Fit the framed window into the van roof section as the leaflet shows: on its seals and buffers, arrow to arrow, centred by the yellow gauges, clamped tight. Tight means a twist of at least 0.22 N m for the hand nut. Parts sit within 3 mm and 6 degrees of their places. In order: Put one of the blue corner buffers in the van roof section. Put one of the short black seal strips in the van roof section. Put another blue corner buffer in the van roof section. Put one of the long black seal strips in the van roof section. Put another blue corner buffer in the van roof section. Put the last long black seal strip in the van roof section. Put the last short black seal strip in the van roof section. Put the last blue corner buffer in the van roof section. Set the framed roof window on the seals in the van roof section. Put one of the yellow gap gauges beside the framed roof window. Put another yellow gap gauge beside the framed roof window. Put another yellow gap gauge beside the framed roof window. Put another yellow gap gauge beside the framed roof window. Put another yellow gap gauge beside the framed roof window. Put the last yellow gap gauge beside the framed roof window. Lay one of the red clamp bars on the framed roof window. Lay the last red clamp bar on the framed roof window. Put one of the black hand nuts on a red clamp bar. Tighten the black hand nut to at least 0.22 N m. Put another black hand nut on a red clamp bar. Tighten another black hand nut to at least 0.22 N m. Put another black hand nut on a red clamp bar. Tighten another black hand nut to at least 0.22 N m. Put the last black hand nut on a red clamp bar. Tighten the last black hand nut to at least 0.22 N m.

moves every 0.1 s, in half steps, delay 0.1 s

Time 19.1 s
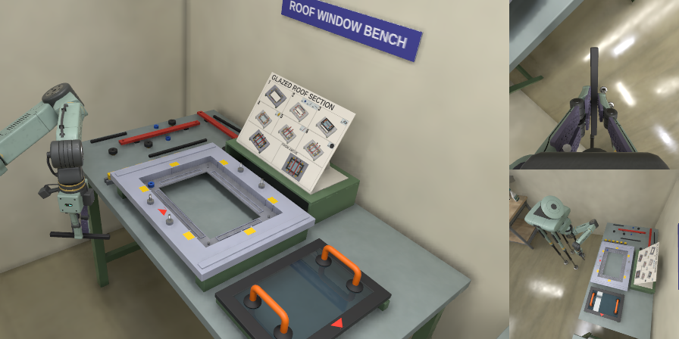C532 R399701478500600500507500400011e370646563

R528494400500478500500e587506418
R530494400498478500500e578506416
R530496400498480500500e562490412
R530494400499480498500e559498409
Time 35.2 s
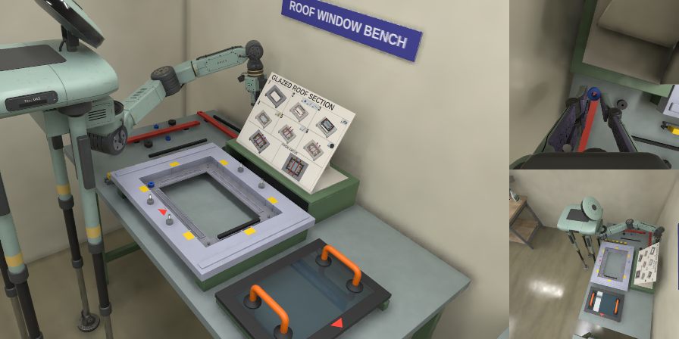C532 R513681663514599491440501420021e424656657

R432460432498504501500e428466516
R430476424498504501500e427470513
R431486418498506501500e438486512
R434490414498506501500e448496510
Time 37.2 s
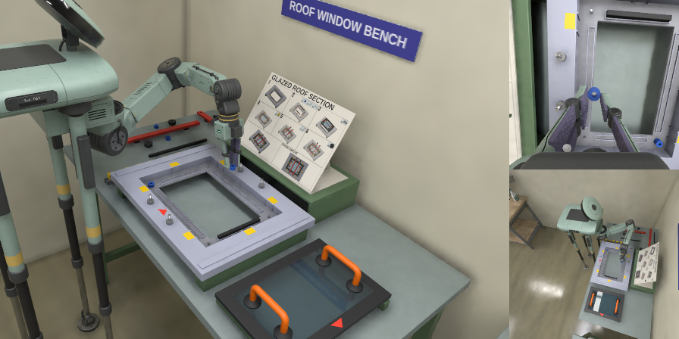C532 R501691562511599488426500433021e441646644

R571522416499504498500e592534434
R574524421500504498500e578522430
R575522427500504498500e567512428
R576522430499504498500e561512424
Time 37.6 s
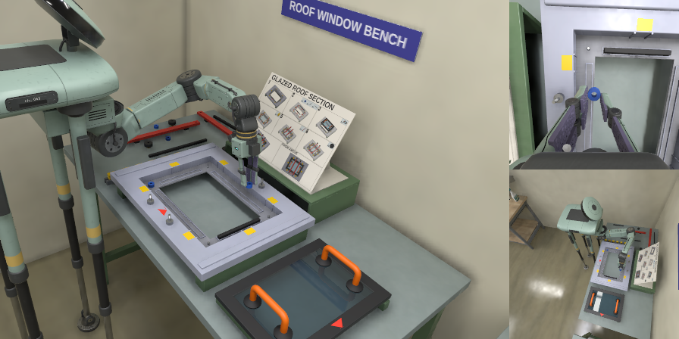C532 R515695547510599488424500435021e459651628

R572526439499504498500e549514434
R561530451e541518442
R540538470e527522465
R520544486e513522489
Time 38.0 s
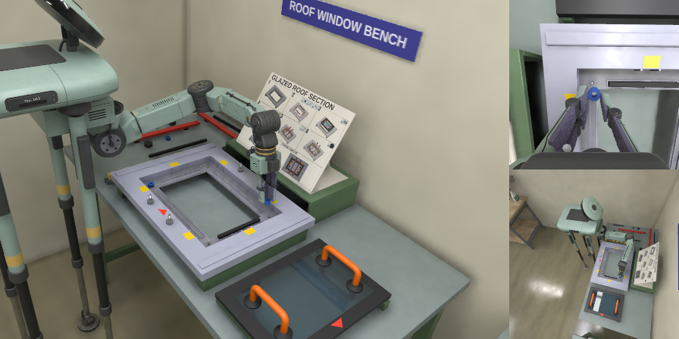C532 R528703536510599487423500437021e468654616

R507538496e503518503
R502526499
R502512500
hold
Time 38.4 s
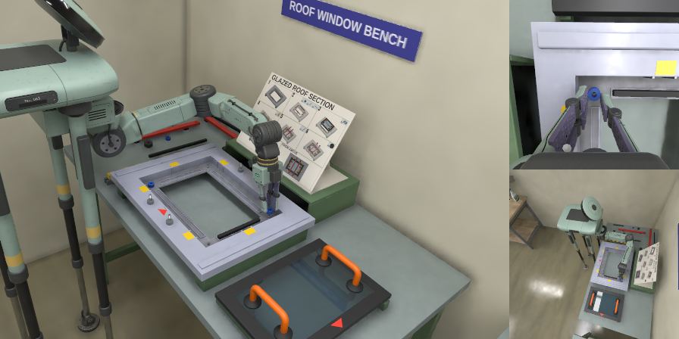C532 R529708536511599487423500437021e469657616

hold
R500500500
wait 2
R500502500
R498504501
R498508501
R500510502
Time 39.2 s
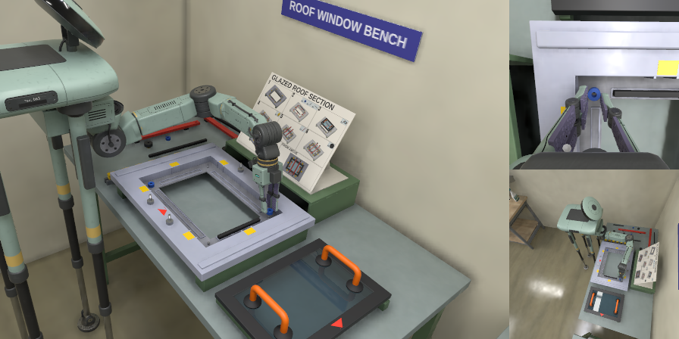C532 R529709536511599487423500437021e469658616

R500512500
R500512500
R500512500
R500510500
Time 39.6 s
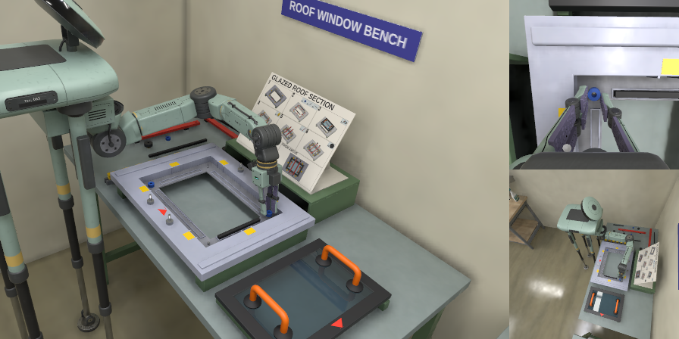C532 R529711536511599487423500437021e469659617

R500510500
R500510500
R500508500
R500500500
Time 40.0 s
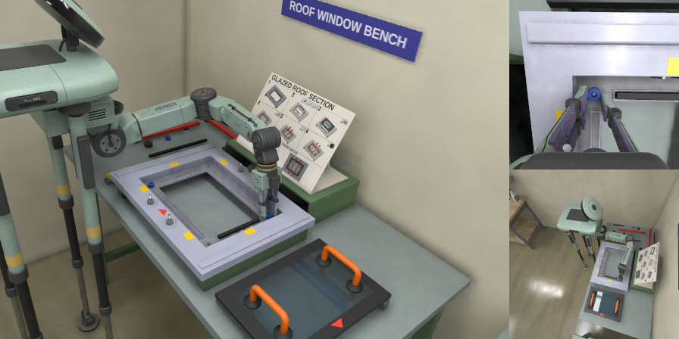C532 R529712536511599487423500437021e469660617

hold
hold
hold
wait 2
R500500500500500500510
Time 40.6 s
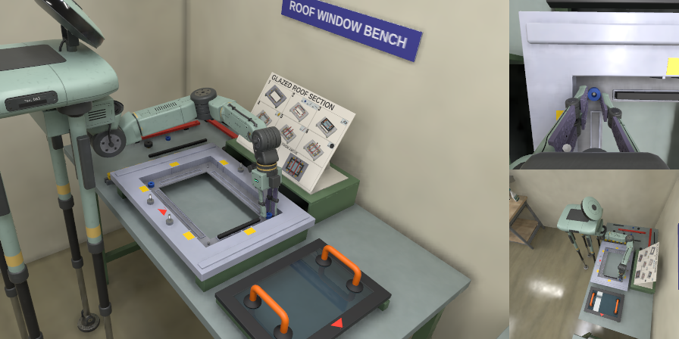C532 R529712536511599487423500437021e469660617

R500500500500500500508
hold
hold
hold
R502492500
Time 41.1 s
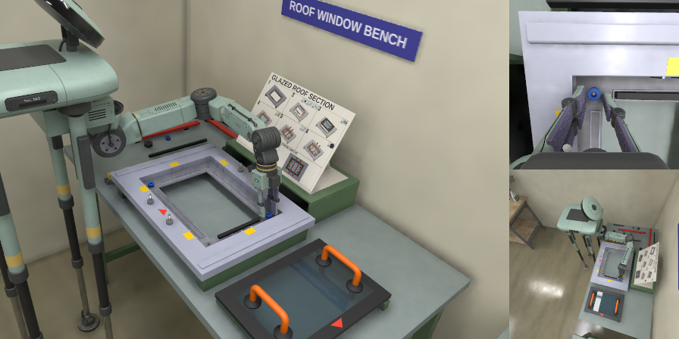C532 R529712536511599487423500437029e469660617

R500478500
R499456504
R496436507
R485432527502500500500e482464514
